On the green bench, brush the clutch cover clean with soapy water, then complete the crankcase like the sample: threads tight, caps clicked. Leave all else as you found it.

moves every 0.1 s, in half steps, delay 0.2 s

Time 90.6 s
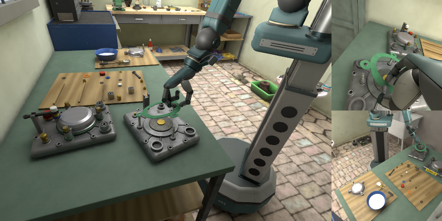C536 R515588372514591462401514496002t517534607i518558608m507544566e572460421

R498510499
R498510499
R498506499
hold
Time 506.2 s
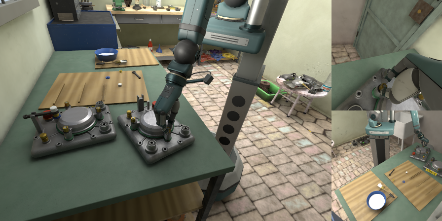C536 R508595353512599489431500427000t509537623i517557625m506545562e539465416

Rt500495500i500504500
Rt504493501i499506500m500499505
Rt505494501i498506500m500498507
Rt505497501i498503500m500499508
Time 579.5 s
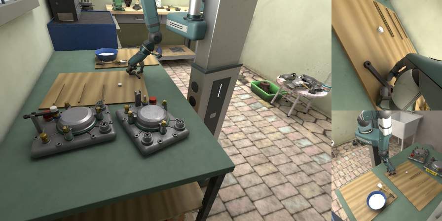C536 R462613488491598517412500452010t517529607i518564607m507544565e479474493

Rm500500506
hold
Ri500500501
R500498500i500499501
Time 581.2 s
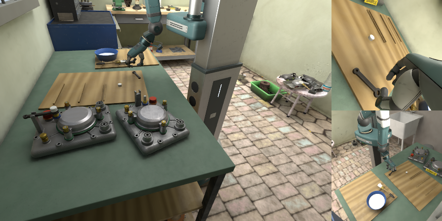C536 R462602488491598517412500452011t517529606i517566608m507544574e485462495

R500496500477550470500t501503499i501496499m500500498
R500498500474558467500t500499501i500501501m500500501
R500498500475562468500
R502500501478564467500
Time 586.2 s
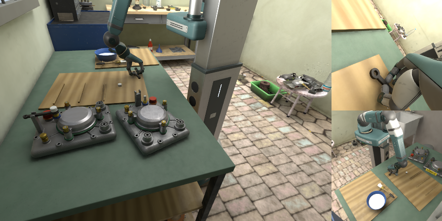C536 R465614483507599488587500550001t518535606i518557607m507544574e478483486

Ri502489494m500500497
R500500500500502500500t501512494m500500497
Rm500500497
Rm500500497
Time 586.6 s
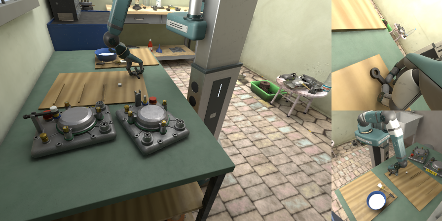C536 R465614483507599488587500550000t518535606i519557607m507544570e478483486

hold
Rt501508496i502492496m500500497
R500500500500500500500t500504498i501495498m500500497
R500494500t500505498m500500497
R499486502t500506497i500494497m500501498
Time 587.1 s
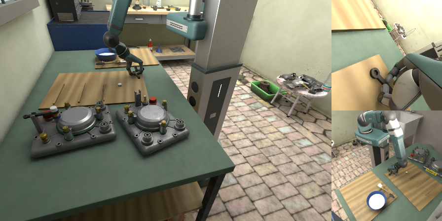C536 R465614483507599488587500550000t518536606i519557607m507544567e478483486

R501478503i501493497m500501498
R502474501t501505498i501494498
R502476501t500506498i501494497
R500480500t501508497i501493496
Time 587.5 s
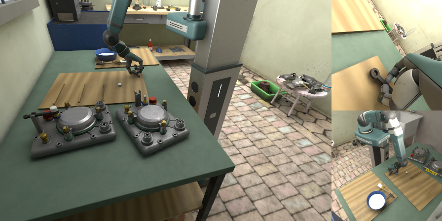C536 R465611483507599488587500549000t518535606i519556608m507545563e478481486

R500488500t501509496i502492495
Rt501510494i502490494
Rt501511494i502489493
Rt502512493i502488492
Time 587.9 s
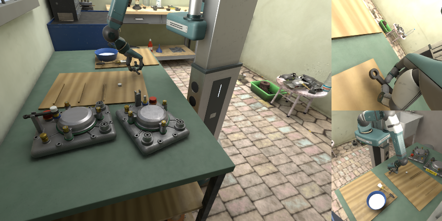C536 R465607483507599488587500549000t518535607i519556608m507545563e479477486

R500498500
R500484500
R502468501497498501500t501513493
R505450498486486503500
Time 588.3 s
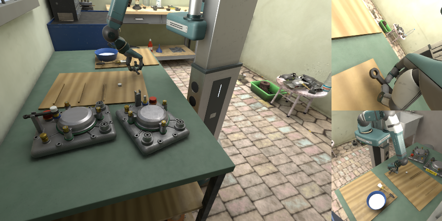C536 R465607483507599488587500549000t518535607i518556608m507545563e479477486

R508442495474470508500
R509450493464456512500
R511466493460448516500
R510478495460442517500
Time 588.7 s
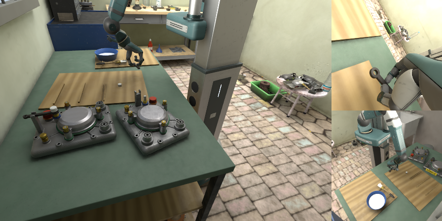C536 R466598482506598480581507558000t518535607i519556608m507545563e484467488

R508482495463440519500
R506484496465438519500
R504484495469436521500
R502486494472436524500
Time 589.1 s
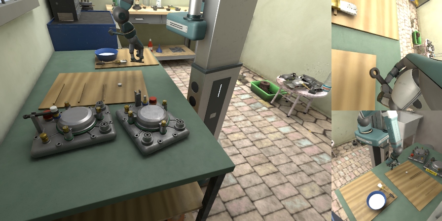C536 R468592480507589456551535579000t518535607i519556608m507545563e491455491

R499488496476436525500
R496490494480434525500
R494490494484434526500
R490490492488432528500
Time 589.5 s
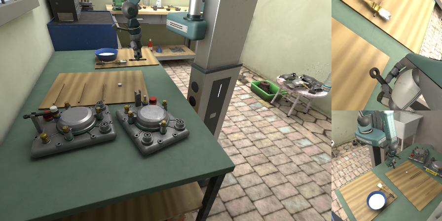C536 R468589478517581444505556583000t518535607i519556608m507545563e496449494

R488490491492432529500
R484488490494432528500
R483488489498434529500
R481486487502434530500
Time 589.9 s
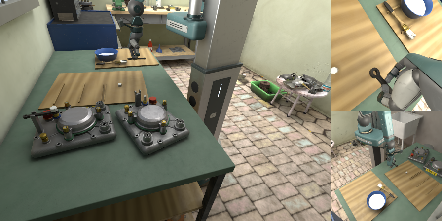C536 R467587477528580448456559568000t518535607i519556608m507545563e498446496

R481484482504434531500
R480482480507434532500
R478482477509434533500
R479480475511436534500
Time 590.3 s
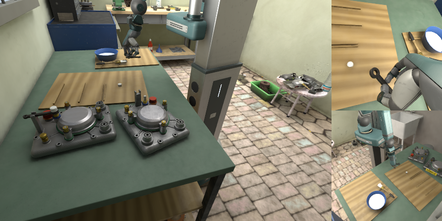C536 R463585475532587463419546538000t518535607i519556608m507545563e501444496

R480478474514436533500
R482476472516438533500
R484476469517438536500
R484476467519440537500
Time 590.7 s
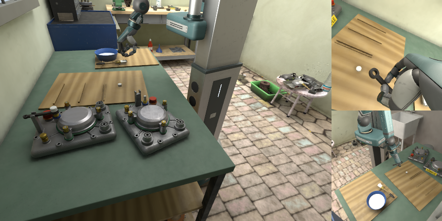C536 R458581471523596484403523498000t518535607i519556608m507545563e503442494

R486474467519444537500
R491478473517456530500t500511494i502489493
R495484479512470521500t499507496i501493495
R498492489507484511500t499505497i499494496
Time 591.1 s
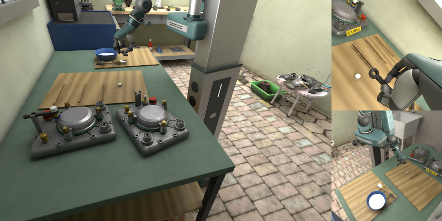C536 R453576466500600502409501458000t518535607i519556608m507545563e506440492

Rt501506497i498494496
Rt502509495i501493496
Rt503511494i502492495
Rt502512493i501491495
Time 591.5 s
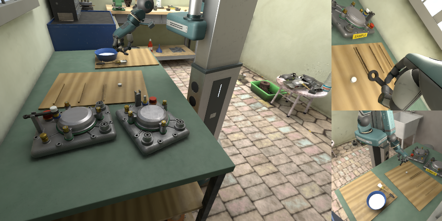C536 R452574463490599508416495445000t516535607i519555607m507545563e508440491

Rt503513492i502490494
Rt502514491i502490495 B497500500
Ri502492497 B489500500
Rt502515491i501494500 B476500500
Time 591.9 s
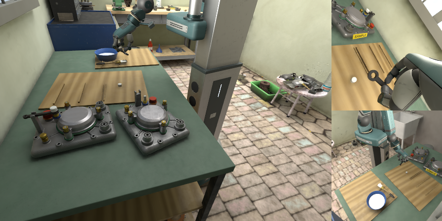C536 R452574463490599508416496446000t517534608i519554605m507545563e508440491

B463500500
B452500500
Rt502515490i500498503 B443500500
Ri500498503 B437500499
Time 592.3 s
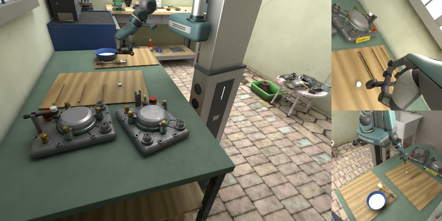C536 R456574456490599507416496446000t517536608i521546600m507545563e512440483

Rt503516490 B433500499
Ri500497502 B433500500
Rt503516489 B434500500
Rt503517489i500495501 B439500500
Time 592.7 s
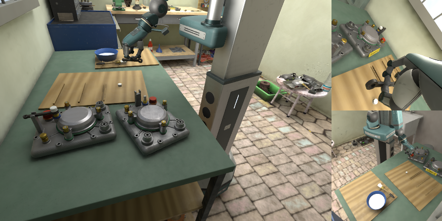C536 R469574434490599508416496446000t517537609i521546601m507545563e524440462

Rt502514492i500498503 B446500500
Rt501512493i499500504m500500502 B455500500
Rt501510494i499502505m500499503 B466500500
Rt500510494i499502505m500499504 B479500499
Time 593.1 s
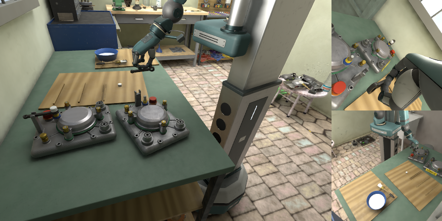C536 R482574412490599508416496446000t518537609i521545601m507545563e537440440

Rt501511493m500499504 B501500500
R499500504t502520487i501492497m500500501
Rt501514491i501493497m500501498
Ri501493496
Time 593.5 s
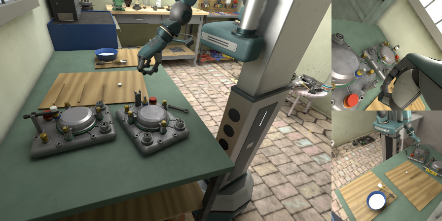C536 R487574404490599508416496446000t517538609i520549606m507544567e542440432

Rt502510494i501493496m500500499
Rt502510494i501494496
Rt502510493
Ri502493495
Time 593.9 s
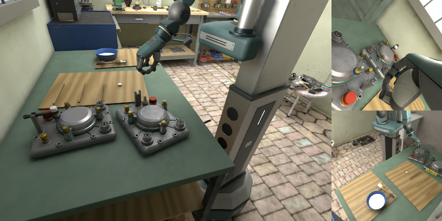C536 R486574405490599508416496446000t517541607i520550607m507545565e541440434

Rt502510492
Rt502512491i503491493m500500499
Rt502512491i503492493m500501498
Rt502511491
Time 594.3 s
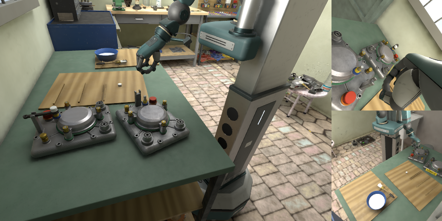C536 R486574406490599508416496446000t517541607i519550607m507544565e541440434

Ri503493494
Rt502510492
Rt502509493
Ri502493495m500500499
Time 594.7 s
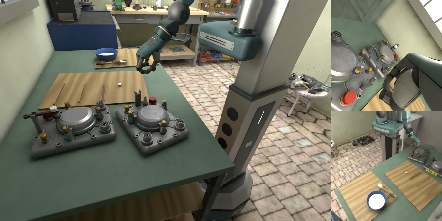C536 R486574406490599508416496446000t517541605i520551605m507545563e541440434

R498506493t501504496i502498498m500501497
R493516485500498500500t500500499i501502501
R483532470498498499500t500498500i501504502m499500500
R475546457498496499500t500498500m500499503
R477548462498498499500t500499500i500502501m500498505
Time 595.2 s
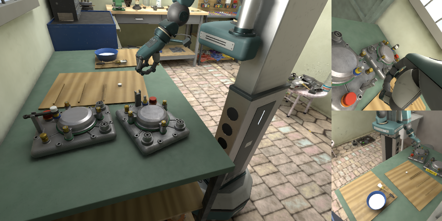C536 R485575405490599507416496445000t518540605i521551605m507546561e540441433

R487540476498498499500t501506497i501495497m500499505
R497522490t500500501i499501501m500499511
Ri498501502
Rt500499502i498501502
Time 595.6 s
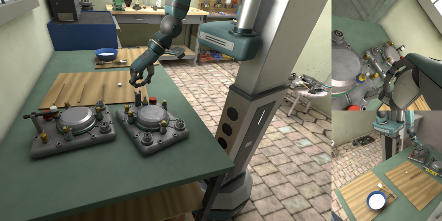C536 R481584398491599506417496444000t518540604i521554606m507544565e533449427

R502500501i499499501
Rt500502501i500498500
R500492500t500501499i500498499m500500499
R500478500t501506496i501494496m500500497
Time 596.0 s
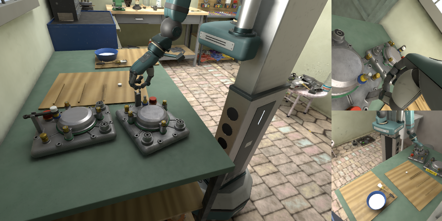C536 R481585397491599506418495444000t518540606i519554608m507544575e532450426

R510456502501500498500t502511493i502490493
R522434504501498496500t501508495i501492495m500500497
R538422505503496497500t501504498i501496498m500500497
R554424509504494495500t500499500i500501500m500500497
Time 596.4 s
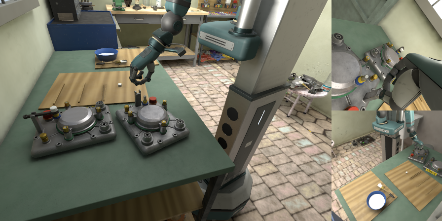C536 R482579398491599506418496443000t517541605i519552607m507544572e535447428

R564428510505494491500m500500497
R565430509505494491500m500500497
R565432509505492491500i500499500
R562434510505492491500t501506497i501494497m500500499
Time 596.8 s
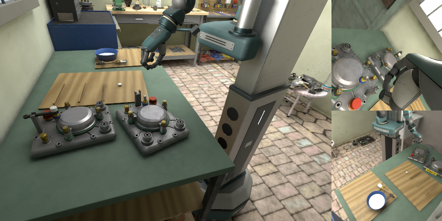C536 R493564399495600509420501440000t518540605i520553607m507544568e550434434

R550446508505494493500t502510494i502490494m500500499
R533464503502496494500t502510494m500501498
R517482500501498496500t501505497i501495497m500500497
Rt500501500i501500500m500500497
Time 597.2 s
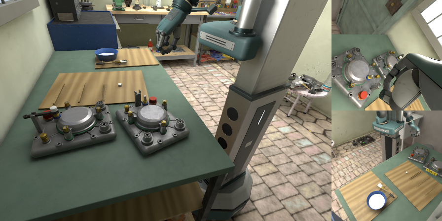C536 R505552401499599511423506437000t518541604i519552607m507544566e568426442

Rt500498501i500502501m500501497
Rm500500501
Rm500500503
Rt501503499i501497498m500499504 B500500502
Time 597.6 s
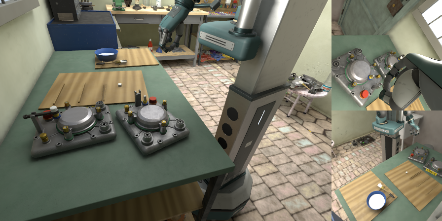C536 R506550401500599512423507436000t517540605i520553607m507545563e571425444

Rt501508496i501492495 B500500508
Rt502511493i502490493m500500499 B500500515
Rt501508496i501493496m500500497 B500500523
Rt501503498i501497498 B500500530
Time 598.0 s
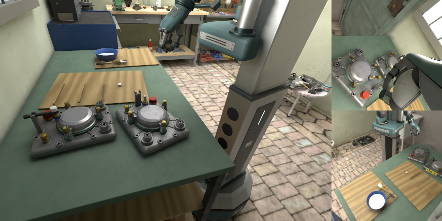C536 R507550400500599512424507435000t517541605i519552607m507544567e571425444

Rt500499500i500501500m500500497 B500500538
R503500499m500501500 B500500544
Rm500500502 B500500550
Rt501503499i501497499m500500504 B500500556
